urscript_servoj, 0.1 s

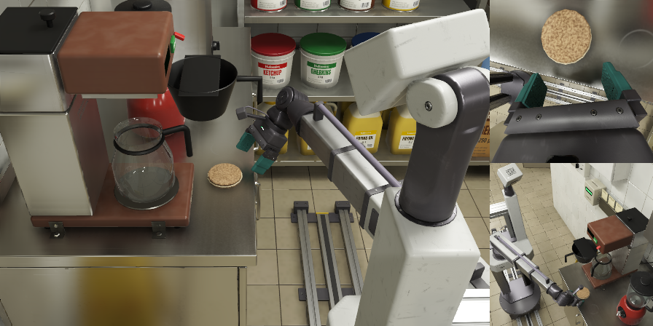R joints -22 125 135 38 -90 -90, 622 348 45, -22 57 -79, 93 37 0, 94. Torso joints 620. Camera -486 386 930, 77 -1 -63, -2 -100 0
servoj([-0.3794, 0.125, 0.135, 0.6554, -1.5678, -1.5675])
rq_move(0)
set_torso([0.620])

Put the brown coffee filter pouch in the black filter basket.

servoj([-0.3768, 0.125, 0.135, 0.6658, -1.5694, -1.5696])
set_torso([0.605])
